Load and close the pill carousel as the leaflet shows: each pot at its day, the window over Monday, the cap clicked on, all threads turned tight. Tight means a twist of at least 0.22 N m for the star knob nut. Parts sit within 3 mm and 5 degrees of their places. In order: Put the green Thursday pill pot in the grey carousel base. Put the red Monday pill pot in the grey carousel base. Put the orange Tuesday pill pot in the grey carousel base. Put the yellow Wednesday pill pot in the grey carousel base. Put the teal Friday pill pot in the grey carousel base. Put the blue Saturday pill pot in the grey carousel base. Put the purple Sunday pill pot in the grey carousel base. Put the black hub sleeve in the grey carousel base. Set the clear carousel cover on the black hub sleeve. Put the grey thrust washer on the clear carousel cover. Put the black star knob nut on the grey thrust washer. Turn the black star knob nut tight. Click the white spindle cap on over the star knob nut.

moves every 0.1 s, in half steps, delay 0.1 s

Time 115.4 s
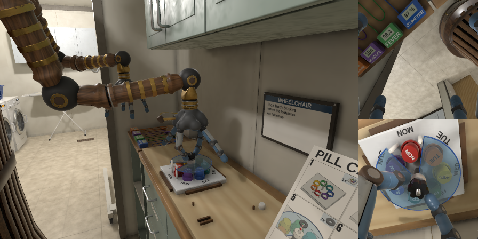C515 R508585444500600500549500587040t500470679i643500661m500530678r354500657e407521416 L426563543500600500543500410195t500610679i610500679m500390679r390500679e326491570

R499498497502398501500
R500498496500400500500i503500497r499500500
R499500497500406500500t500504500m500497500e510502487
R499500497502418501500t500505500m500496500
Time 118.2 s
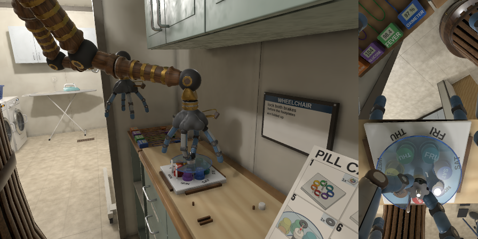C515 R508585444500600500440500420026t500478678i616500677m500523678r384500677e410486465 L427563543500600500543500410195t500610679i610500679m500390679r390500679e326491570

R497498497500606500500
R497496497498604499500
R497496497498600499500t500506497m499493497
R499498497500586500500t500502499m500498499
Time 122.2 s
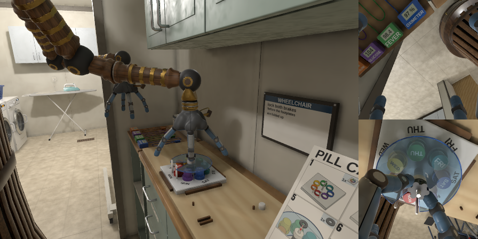C515 R508586444500600500476500403026t500477678i628500671m501523678r371500669e408492460 L426563543500600500543500410195t500610679i610500679m500390679r390500679e326491570

R499496497498604499500i492500504r507500504
R499496497500604500500i493500504r508500504
R499496497500604500500i494500503m498490495r507500504
R499496497500606500500i495500502r506500503
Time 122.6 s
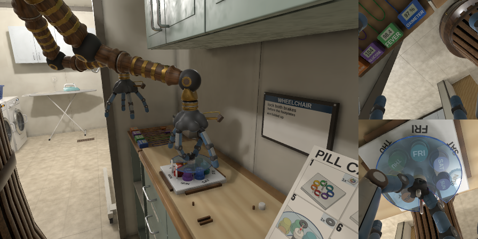C515 R508586444500600500413500450026t500477678i620500675m501523678r380500675e413480469 L426563543500600500543500410195t500610679i610500679m500390679r390500679e326491570

R499496497499602502500t500506497i498500501m499492496r503500502
R499496497497588501500t500502499i501500499m500497499r499500499
R499496497498568499500t500499500i503500499m500501500r496500498
R497496497500538500500t500499500m500501500
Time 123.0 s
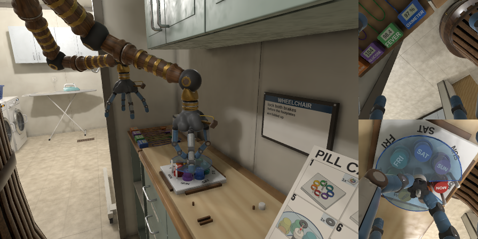C515 R508586444500600500401500515028t500476679i619500675m501524679r381500675e418470473 L427563543500600500543500410195t500610679i610500679m500390679r390500679e326491570

Rt500498500m500502500r498500499
R500498496t500498499m499503499
Rt500496499i505500497m499505500r495500497
Rt500495499i515500491r486500492
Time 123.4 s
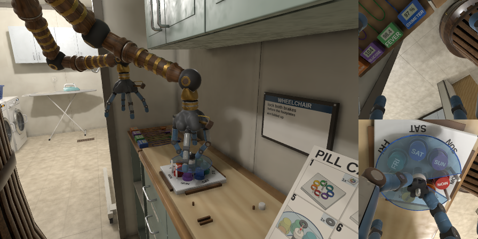C515 R508585444499600500402499520034t500473678i621500675m501526678r378500674e419470474 L426563543500600500543500410195t500610679i610500679m500390679r390500679e326491570

Rt500497501i516500490r485500491
R499500497500486500500t500499501i515500489r486500491
R499500497500460500500i512500491m500501500r489500492
R499498497500434500500i509500493r491500493
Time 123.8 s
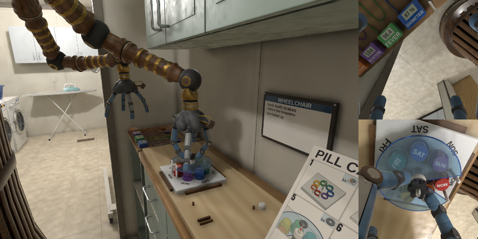C515 R508585444499600500400499506040t500470679i640500663m500529679r361500663e418472473 L426563543500600500543500410195t500610679i610500679m500390679r390500679e326491570

R499498497500412500500r493500495
R497500497500400500500i502500498
R497500497503398499500
R499500497503398499500
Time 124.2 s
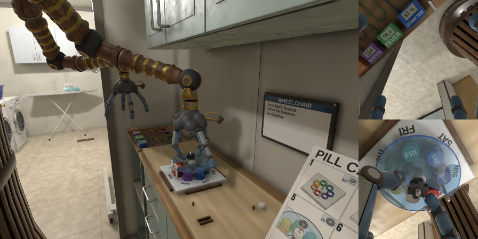C515 R508585444500600499422499438040t500470679i644500660m500530679r354500658e412482467 L426563543500600500543500410195t500610679i610500679m500390679r390500679e326491570

R499500497502400501500i503500497
R499500497502400501500i504500496
R500500496502398501500
R500500496500398500500e489546457
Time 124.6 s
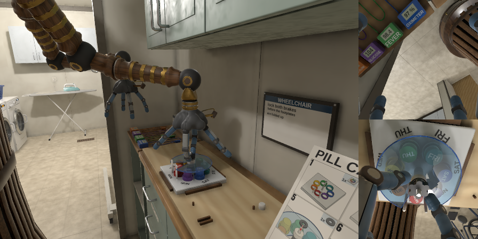C515 R508585444500600499488499401040t500470679i643500660m500530679r354500658e407494458 L426563543500600500543500410195t500610679i610500679m500390679r390500679e326491570

R499500497502398501500i503500497
R499500497502400501500
R499500497503400499500
R499500497502398501500i503500497
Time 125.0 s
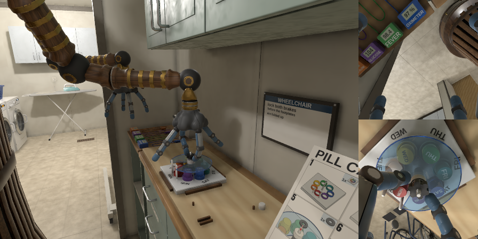C515 R508585445501600499562499422040t500470679i642500661m500530679r354500658e404504447 L426563543500600500543500410195t500610679i610500679m500390679r390500679e326491570

R500500496502398501500
R500500496502408501500t500506500i504500496m500495500
R500500496502424501500t500512500m500489500e507524460
R500500496502450501500t500511500m500488500
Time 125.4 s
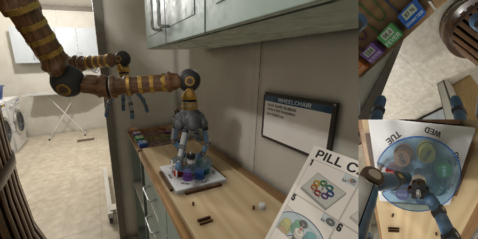C515 R508586444500600499598499480031t500476679i641500662m500526679r354500658e404513434 L426563543500600500543500410195t500610679i610500679m500390679r390500679e326491570

R499498497502478501500t500503498i504500496m500496498
Rt500508493i502500498m500487491r504500503
Rt500515489i498500501m501477484r507500506
Rt500518489i495500504m501474483r508500506
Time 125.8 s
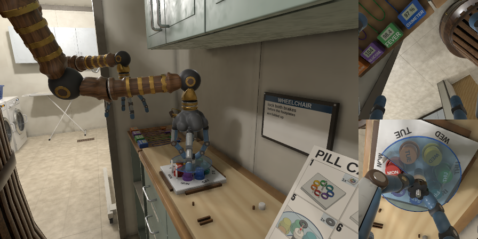C515 R508586444500600500600500490025t500478678i638500664m500523678r358500661e404514433 L426563543500600500543500410195t500610679i610500679m500390679r390500679e326491570

Ri494500504m501474484r508500506
Ri496500503m501475485r508500506
R499492497i498500501r508500505
Rr508500505
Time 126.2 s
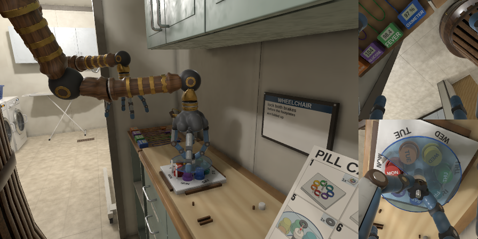C515 R508586444500600500599500490024t500479677i629500671m500522677r367500668e404514433 L426563543500600500543500410195t500610679i610500679m500390679r390500679e326491570

Ri501500499r508500505
Rr508500505
Ri503500498r509500505
R497494497500504500500r508500504
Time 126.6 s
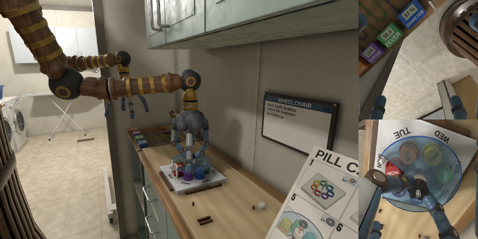C515 R508586444500600500599500490024t500479677i625500673m500522677r377500674e404514433 L426563543500600500543500410195t500610679i610500679m500390679r390500679e326491570

R497494497500524500500
R499494497501546498500r504500502
R498494499501564498500
R498494499500574500500e505464553
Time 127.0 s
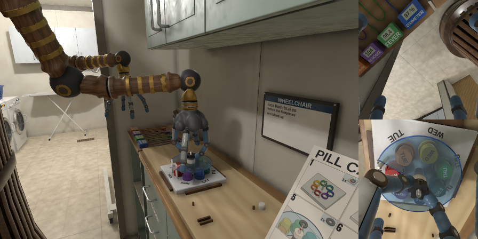C515 R508586444500600500591500459024t500479677i625500674m502522677r383500677e403511438 L426563543500600500543500410195t500610679i610500679m500390679r390500679e326491570

R499492497500578500500
R499492497500576500500
R499494497498568499500m497475485r501500500
R499494497498558499500
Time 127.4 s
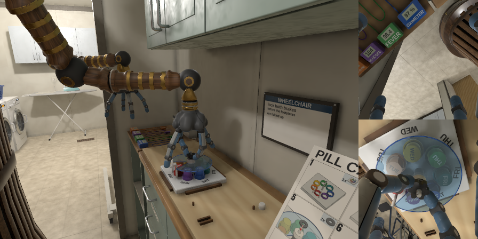C515 R508586445500600500555500417024t500479677i625500674m502522677r384500677e404503448 L426563543500600500543500410195t500610679i610500679m500390679r390500679e326491570

R497494497500550500500
R497494497500546500500
R499494497500544500500
R499494497500542500500
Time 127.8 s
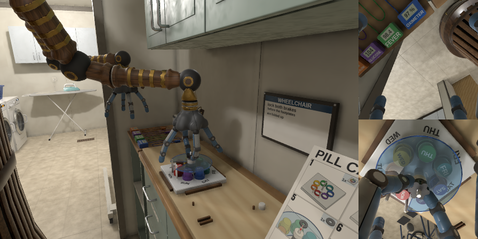C515 R508586444500600500521500402024t500479677i625500674m503522677r385500677e405498454 L426563543500600500543500410195t500610679i610500679m500390679r390500679e326491570

R499494497498532499500
R499494497498520499500m495475484
R499494497500516500500
R500494496500516500500
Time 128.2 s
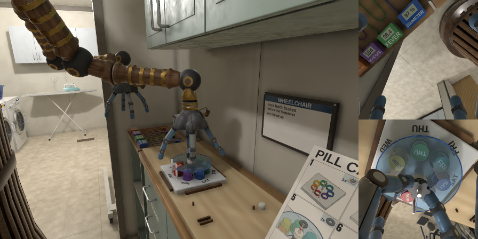C515 R508586445500600500502500400024t500479677i625500674m503522677r385500677e406496457 L426563543500600500543500410195t500610679i610500679m500390679r390500679e326491570

R500494496500516500500
R499494497501518498500m494475484
R499494497501528498500
R497494497500540500500e514474525
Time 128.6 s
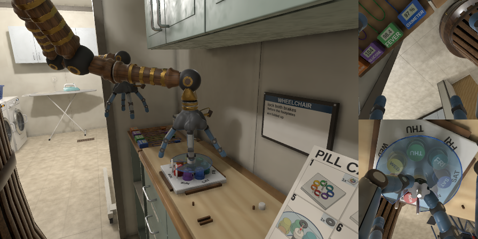C515 R508586445500600500487500401024t500479677i625500674m503522677r385500677e407493459 L426563543500600500543500410195t500610679i610500679m500390679r390500679e326491570

R499494497500544500500t501517490m493475484
R499494497498546499500
R500494496498546499500t501517490m491475484
R500494496500544500500
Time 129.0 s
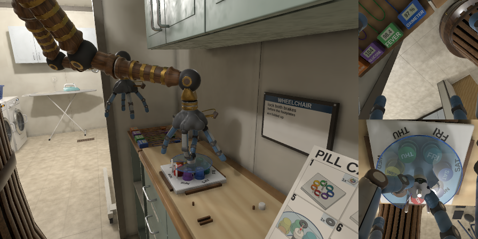C515 R508586445500600500455500411024t500479677i625500674m505522677r385500677e409488463 L426563543500600500543500410195t500610679i610500679m500390679r390500679e326491570

R500494496500534500500
R500494496500522500500t501517490m488475484
R498494495500516500500t501517490
R499498497500496500500t501517490
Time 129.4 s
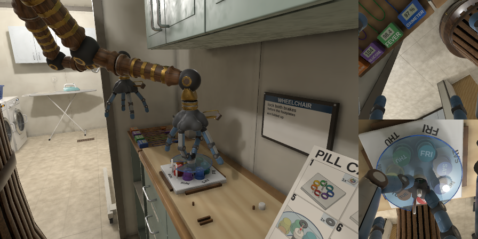C515 R508586445500600500439500421024t500478678i625500674m505522677r385500677e410485465 L426563543500600500543500410195t500610679i610500679m500390679r390500679e326491570

Rt502517490
Rt501517490m488475484
Rt502517490
Rt502517490
Rt501512494i503500498m493481490
Rt500504498i501500499m497494497
R498494495t500499500i501500500m500501500
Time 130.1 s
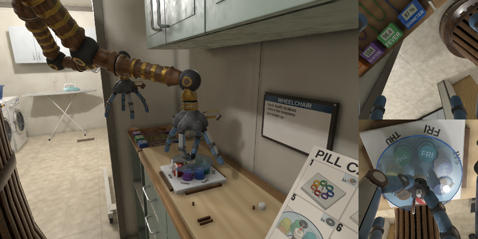C515 R508586445500600500443500418025t500478678i624500674m504522678r385500677e410486465 L426563543500600500543500410195t500610679i610500679m500390679r390500679e326491570

Rt500499500m500501500
Rt500499499i502500499m499502499
R499496497t500499499m499502500
R500494496t500496499i507500495m498506500r490500495
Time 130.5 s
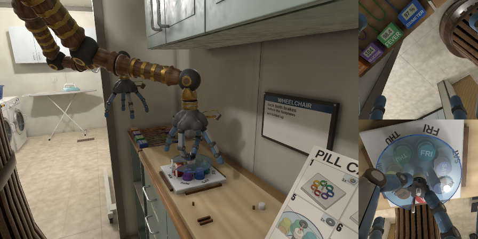C515 R508585445500600500443500418031t500474678i626500673m503525677r385500677e410486465 L426563543500600500543500410195t500610679i610500679m500390679r390500679e326491570

R500478494t500495500i510500493m498505501r483500491
R502464484500496500500t500498501i520500485m497499501r471500481
R508458462500478500500t500503499i515500488m498496499r478500485
R519464436500458500500t500511496i505500495m499486494r492500494
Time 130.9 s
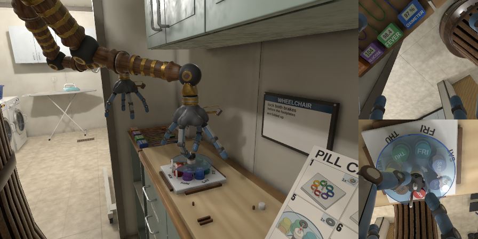C515 R509579441500600500449500414035t500472678i642500661m500526678r359500662e410486465 L426563543500600500543500410195t500610679i610500679m500390679r390500679e326491570

R529484421502446501500t500502501i504500496m500499501r495500496
R536502413502440501500t500499500m500499500r498500498
R543512414500440500500t500505497i504500497m500491496r502500502
R547516420500440500500t500501500i506500495m500499500r499500499
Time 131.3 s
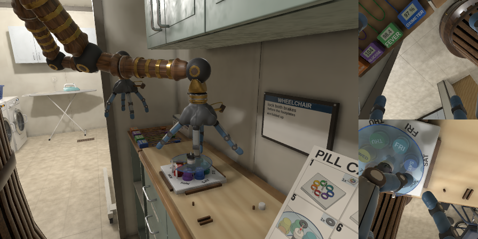C515 R517578423500600500490500400024t500476677i641500662m500520676r356500659e418495454 L426563543500600500543500410195t500610679i610500679m500390679r390500679e326491570

R552516424500440500500t500507498i502500498m500492496r504500503
R556516428501440498500t500510496i496500503m500487493r507500505
R563516432503440499500t500497501i502500498m500504502r498500498
R568516437503440499500t500492504m500512506r494500496e574506443
